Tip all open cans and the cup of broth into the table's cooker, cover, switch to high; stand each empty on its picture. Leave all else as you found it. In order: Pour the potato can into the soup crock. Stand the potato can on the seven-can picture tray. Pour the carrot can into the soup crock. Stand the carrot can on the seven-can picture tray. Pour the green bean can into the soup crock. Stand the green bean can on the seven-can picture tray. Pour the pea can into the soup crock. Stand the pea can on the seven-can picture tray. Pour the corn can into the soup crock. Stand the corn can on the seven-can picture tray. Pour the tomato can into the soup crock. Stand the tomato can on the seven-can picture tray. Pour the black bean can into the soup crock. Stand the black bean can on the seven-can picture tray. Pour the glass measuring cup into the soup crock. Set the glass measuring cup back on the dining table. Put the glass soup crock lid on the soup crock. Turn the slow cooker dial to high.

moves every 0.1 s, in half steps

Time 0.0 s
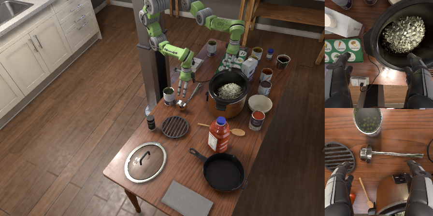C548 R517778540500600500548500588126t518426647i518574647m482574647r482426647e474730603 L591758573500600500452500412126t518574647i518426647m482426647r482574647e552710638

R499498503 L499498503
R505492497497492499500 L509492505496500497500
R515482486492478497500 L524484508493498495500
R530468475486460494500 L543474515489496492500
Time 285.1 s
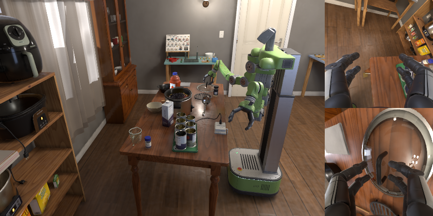C525 R619705862455588512585547477043t519468646i518528646m482527646r482472646e675674787 L609663542452570448413465534090t518554646i518447647m482446647r482554646e662682611

Rt500501501i500500501m500500501r500500501
Rt500504501i500497501m500497501r500503501
Rt500505500i500495500m500496500r500504500
Rt500506500i500495500m500495500r500505500
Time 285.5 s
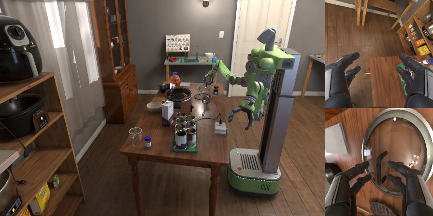C525 R619705862455588512585547477039t519472647i518526647m482527647r482473646e675674787 L609663542452570448413465534090t518554646i518447647m482446647r482554646e662682611

Rt500506500i500495500m500495500r500505500
Rt500505500i500495500m500495500
Rt500506500i500495500m500495500r500505500
Rt500506500i500495500m500495500r500505500
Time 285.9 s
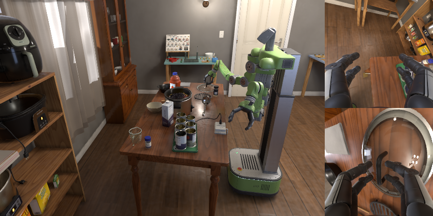C525 R619705862455588512585547477026t519479647i518521647m482521647r482479647e675674787 L609663542452570448413465534090t518554646i518447647m482446647r482554646e662682611

Rt500505500i500495500m500495500r500505500
Rt500505500i500495500m500495500r500505500
Rt500505500i500495500m500495500r500505500
Rt500505500i500495500m500495500r500505500
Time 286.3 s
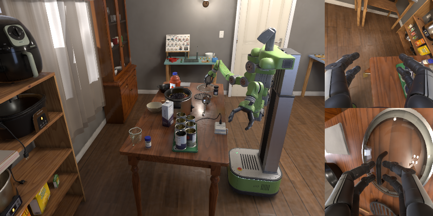C525 R619705862455588512585547477013t519486647i518515647m482515647r482484647e675674787 L609663542452570448413465534090t518554646i518447647m482446647r482554646e662682611

Rt500505500i500495500m500495500r500505500
Rt500505500i500495500m500495500r500505500
Rt500505500i500495500m500495500r500505500
Rt500500499i500497500m500495500r500505500
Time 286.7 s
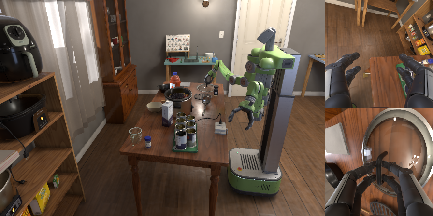C525 R619705862455588512585547477005t519490647i518511647m482511647r482489647e675674787 L609663542452570448413465534090t518554646i518447647m482446647r482554646e662682611

Rt500506497i500491496m500492496r500508496
Rt500517492i500477488m500478488r500522488
Rt500526486i500466478m500467478r500534478
Rt500524485i500465476m500465476r500533478
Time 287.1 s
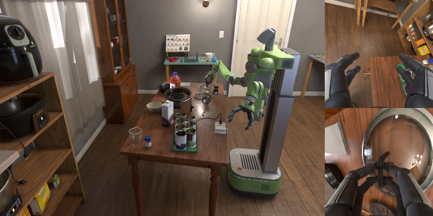C525 R619706862455588512585547476000t519498644i518504644m482506645r482498643e675675787 L608663542452570448413465534090t518554646i518447647m482446647r482554646e662682611

R502486498t500520487i500468477m500467477r500529480
R502476498
R502460498
R502432498
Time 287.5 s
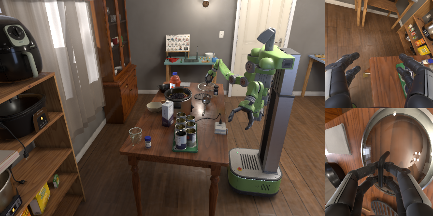C525 R619701862455588512585547477000t519499643i518505645m482507645r482497643e675673788 L609663542452570448413465534090t518554646i518447647m482446647r482554646e662682611

R504406498m500465476
R504386498
R502378498
R492380499
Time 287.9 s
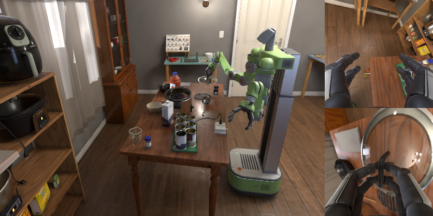C525 R619683862454588513585547477000t519499643i518505645m482507645r482497643e674663791 L609663542452570448413465534090t518554646i518447647m482446647r482554646e662682611

R478386501
R455398493
R436408484
R424416469
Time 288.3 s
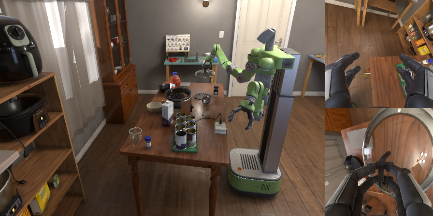C525 R608661861455588512585547477000t519499643i518505645m482507645r482497643e667648796 L609663542452570448413465534090t518554646i518447647m482446647r482554646e662682611

R422420455502498500500
R424428441
R428434434500498500500
R429440428500498500500
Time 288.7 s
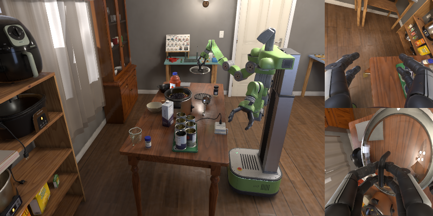C525 R591648850455589511586546478000t519499643i518505645m482507645r482497643e657639793 L608663542452570448413465534090t518554646i518447647m482446647r482554646e662682611

R430444424500496500500
R432448420i500466476
R434452417500498502500
R433454413500498502500
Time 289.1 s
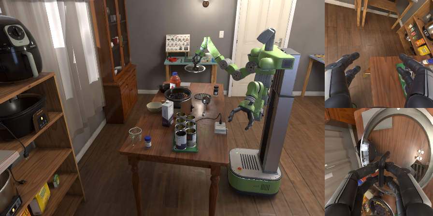C525 R576639834454588511586547480000t519499643i518506646m482507645r482497643e648633786 L608663542452570448413465534090t518554646i518447647m482446647r482554646e662682611

R435456409500496500500
R439460409500496500500i500465475
R441464408500496500500
R440466406
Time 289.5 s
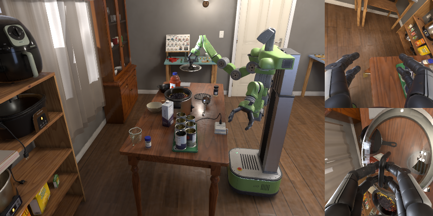C525 R564633818454588510587547481000t519499643i518507647m482507645r482497643e640628777 L608663542452570448413465534090t518554646i518447647m482446647r482554646e662682611

R440468405500496502500i500464474
R442470402
R446472402500496500500
R448476400
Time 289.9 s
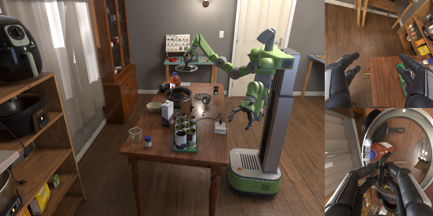C525 R549628797454589509587546484000t519499643i518508647m482507645r482497643e632623767 L608663542452570448413465534090t518554646i518447647m482446647r482554646e662682611

R448478400500496500500
R450482399
R452484399500498502500
R453488397500498502500
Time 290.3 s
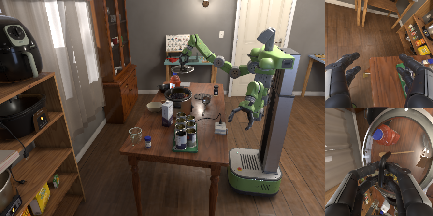C525 R538625776454589508587547485000t519499643i518508647m482507645r482497643e625619756 L608663542452570448413465534090t518554646i518447647m482446647r482554646e662682611

R455490395498496502500
R459494396
R461498396500496502500
R463504396
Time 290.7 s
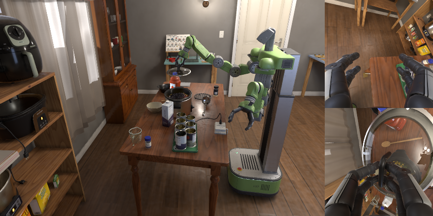C525 R528626754454588507587547487000t519499643i518508647m482507645r482497643e619616744 L608663542452570448413465534090t518554646i518447647m482446647r482554646e662682611

R467510393500496500500
R473518392
R481524395
R490536398498498502500
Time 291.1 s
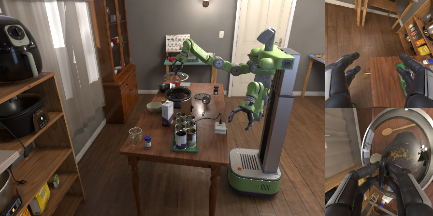C525 R521631732454589507588546489000t519499643i518508647m482507645r482497643e616615732 L608663542452570448413465534090t518554646i518447647m482446647r482554646e662682611

R500546403
R514562418
R526568432500498500500
R533564456
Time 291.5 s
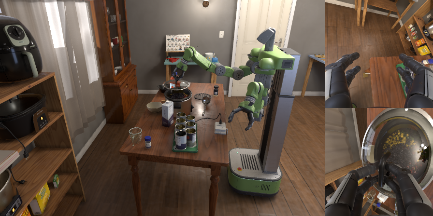C525 R523645716453588506588547490000t519499643i518508647m482507645r482497643e617628723 L608663542452570448413465534090t518554646i518447647m482446647r482554646e662682611

R533550474500498500500
R523526489
hold
hold
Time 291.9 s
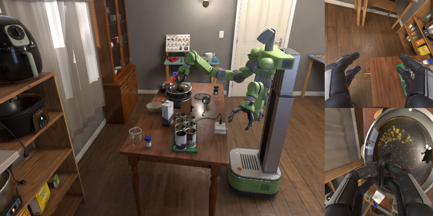C525 R526650713453588506588547490000t519499643i518508647m482507645r482497643e619638720 L608663542452570448413465534090t518554646i518447647m482446647r482554646e662682611

hold
hold
hold
R506494503
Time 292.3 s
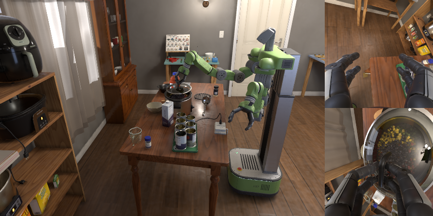C525 R526651713453588506588547490000t519499643i518508647m482507645r482497643e619637721 L608663542452570448413465534090t518554646i518447647m482446647r482554646e662682611

R507492505
hold
hold
hold
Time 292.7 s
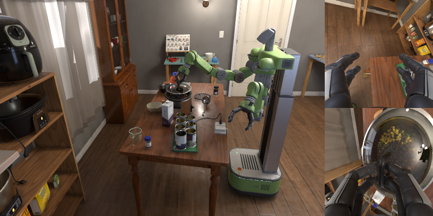C525 R526650713453588506588547490000t519499643i518508647m482507645r482497643e619637721 L608663542452570448413465534090t518554646i518447647m482446647r482554646e662682611

R506494501
hold
hold
hold
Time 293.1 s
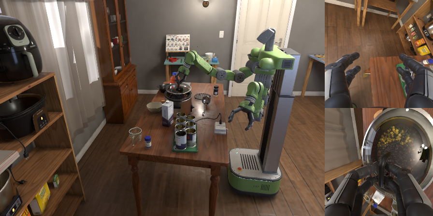C525 R526650713453588506588547490000t519499643i518508647m482507645r482497643e619638721 L608663542452570448413465534090t518554646i518447647m482446647r482554646e662682611

hold
hold
hold
hold
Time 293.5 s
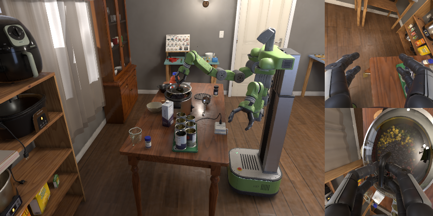C525 R526650713453588506588547490000t519499643i518508647m482507645r482497643e619638721 L608663542452570448413465534090t518554646i518447647m482446647r482554646e662682611

hold
hold
hold
hold
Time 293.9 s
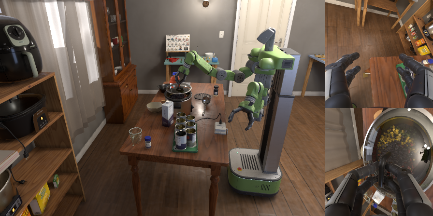C525 R526650713453588506588547490000t519499643i518508647m482507645r482497643e619638721 L608663542452570448413465534090t518554646i518447647m482446647r482554646e662682611

hold
hold
hold
hold
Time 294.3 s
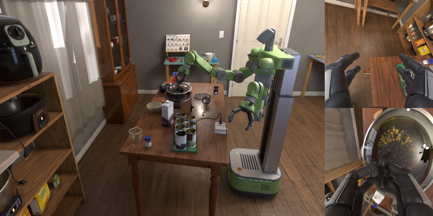C525 R526650713453588506588547490000t519499643i518508647m482507645r482497643e619638721 L608663542452570448413465534090t518554646i518447647m482446647r482554646e662682611

hold
hold
hold
hold
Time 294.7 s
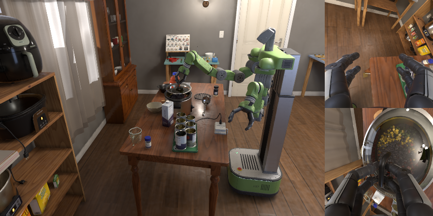C525 R526650713453588506588547490000t519499643i518508647m482507645r482497643e619638721 L608663542452570448413465534090t518554646i518447647m482446647r482554646e662682611

hold
hold
hold
hold
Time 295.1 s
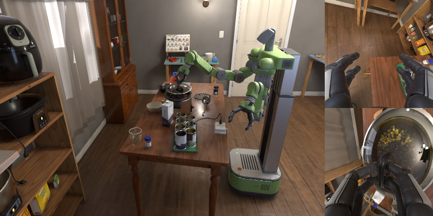C525 R526650713453588506588547490000t519499643i518508647m482507645r482497643e619638721 L608663542452570448413465534090t518554646i518447647m482446647r482554646e662682611

hold
hold
hold
hold
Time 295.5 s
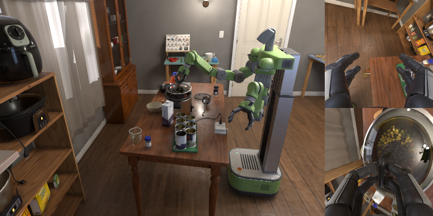C525 R526650713453588506588547490000t519499643i518508647m482507645r482497643e619638721 L608663542452570448413465534090t518554646i518447647m482446647r482554646e662682611

hold
hold
hold
hold
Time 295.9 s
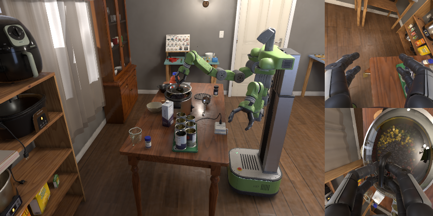C525 R526650713453588506588547490000t519499643i518508647m482507645r482497643e619638721 L608663542452570448413465534090t518554646i518447647m482446647r482554646e662682611

hold
hold
hold
hold
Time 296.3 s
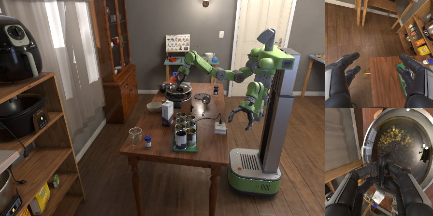C525 R526650713453588506588547490000t519499643i518508647m482507645r482497643e619638721 L608663542452570448413465534090t518554646i518447647m482446647r482554646e662682611

hold
hold
R504496503
R503506506500498500500
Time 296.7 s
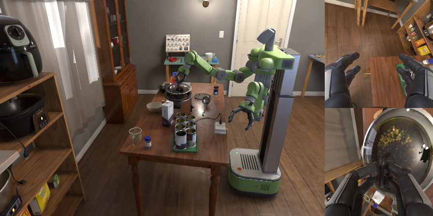C525 R526651713453588506588547490000t519499643i518508647m482507645r482497643e619638721 L608663542452570448413465534090t518554646i518447647m482446647r482554646e662682611

R503518510498496500500
R503528510498494500500
R503532510
R503532506500496500500
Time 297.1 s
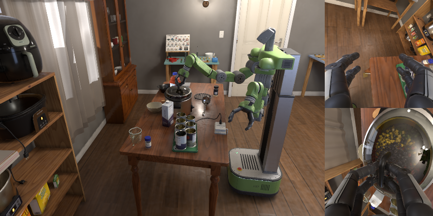C525 R526658715453588504588547493000t519499643i518508647m482507645r482497643e620643722 L608663542452570448413465534090t518554646i518447647m482446647r482554646e662682611

R502526504
R504520502
R504514502
R506508501
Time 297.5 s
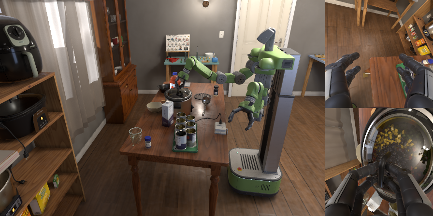C525 R526663715453588503588547494000t519499643i518507647m482507645r482497643e621647723 L608663542452570448413465534090t518554646i518447647m482446647r482554646e662682611

R506502501
hold
hold
R504500502
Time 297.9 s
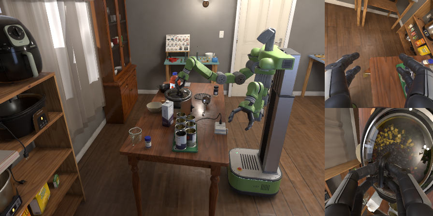C525 R526663715453588503588547494000t519499643i518507647m482507645r482497643e621648723 L608663542452570448413465534090t518554646i518447647m482446647r482554646e662682611

hold
R504504502t499515491i500469479m500470481r500525484
Rt499503499i500487493m500487494r500508497
Rt500493503i500503500m500503501r500494503
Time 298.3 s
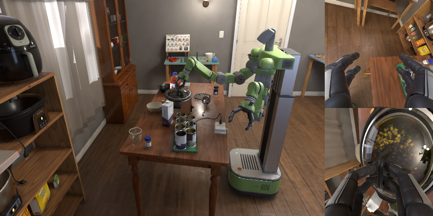C525 R526664715453588503588547494000t519498644i518508647m482507646r482496644e621648723 L609663542452570448413465534090t518554646i518447647m482446647r482554646e662682611

Rt500487503i500508500m500509501r500488503
Rt500482503i500513500m500514501r500483502
Rt500481501i500517500m500518500r500481501
Rt500483500i500517500m500517500r500482500
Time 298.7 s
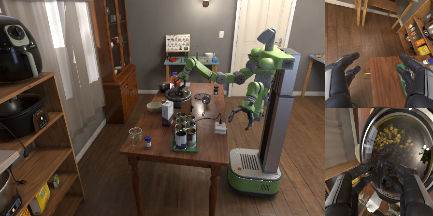C525 R526664715453588503588547494024t519479647i518520647m482520647r482481647e621648723 L609663542452570448413465534090t518554646i518447647m482446647r482554646e662682611

Rm500512500
hold
hold
hold
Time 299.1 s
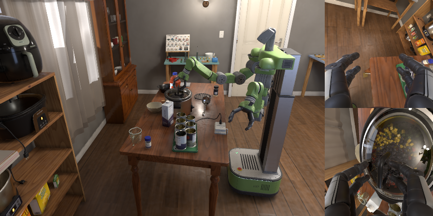C525 R526664715453588503588547494046t519469646i518531647m482531647r482469646e621648723 L609663542452570448413465534090t518554646i518447647m482446647r482554646e662682611

R502490502
R502478502
R504452502
R504428502
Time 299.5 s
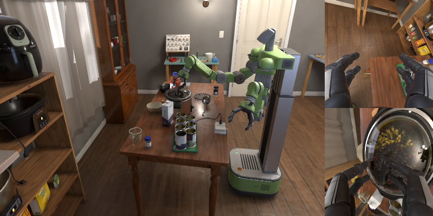C525 R526658715453588503588547494046t519469646i518531647m482531647r482469646e620645723 L608663542452570448413465534090t518554646i518447647m482446647r482554646e662682611

R500396500504494502500
R498376500510484503500
R498376496523470507500
R495394495535456510500
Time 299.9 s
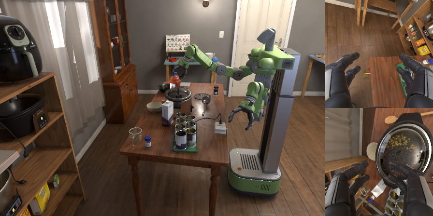C525 R525634715450586506586549512046t519469646i518531647m482531647r482469646e618627722 L609663542452570448413465534090t518554646i518447647m482446647r482554646e662682611

R497422492542448511500
R499442494546446513500
R505464491548446512500
R511476493550448512500
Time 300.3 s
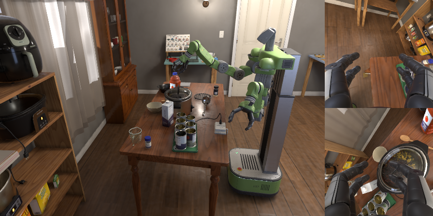C525 R524624713441580511572545553046t519469646i518531647m482531647r482469646e621621718 L609663542452570448413465534090t518554646i518447647m482446647r482554646e662682611

R517488494550450510500
R523496493551450508500
R528504495553450508500
R532512496553452508500
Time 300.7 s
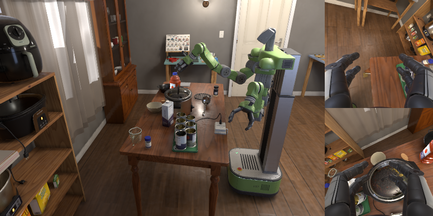C525 R528623711430570517540518590046t519469646i518531647m482531647r482469646e626630716 L609663542452570448413465534090t518554646i518447647m482446647r482554646e662682611

R538520497555454507500
R542526497557456507500e552568496
R546532498557456507500
R548538500557458507500
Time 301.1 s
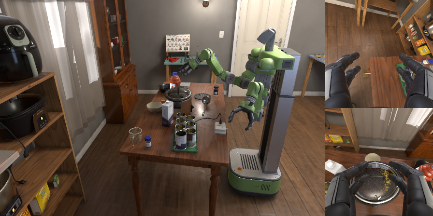C525 R536628710421559519509481598046t519469646i518531647m482531647r482469646e636645715 L609663542452570448413465534090t518554646i518447647m482446647r482554646e662682611

R552544500559460507500
R557552501559462507500
R561558503559464507500
R563564502561466507500
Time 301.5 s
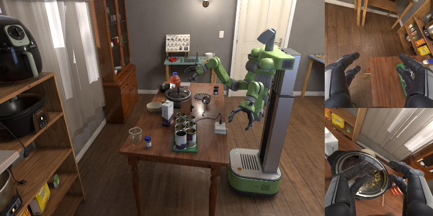C525 R548639710413546518486442580046t519469646i518531647m482531647r482469646e650663717 L609663542452570448413465534090t518554646i518447647m482446647r482554646e662682611

R563570504561468509500
R565576506560468509500
R565586506559470507500
R565592508559474507500
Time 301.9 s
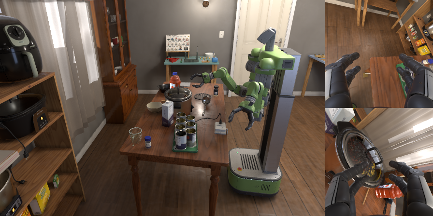C525 R561654711407534516475413543046t519469646i518531647m482531647r482469646e671680723 L609663542452570448413465534090t518554646i518447647m482446647r482554646e662682611

R561604507553478508500
R555612507547482508500
R543612507537486508500
R531602504525490505500
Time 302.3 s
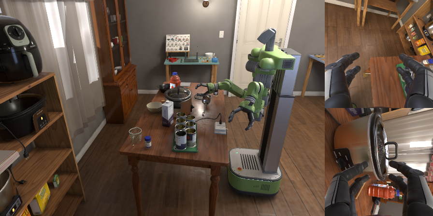C525 R571676712404525513477403511046t519469646i518531647m482531647r482469646e693692732 L609663542452570448413465534090t518554646i518447647m482446647r482554646e662682611

R516568502512494503500
R508530501
hold
hold
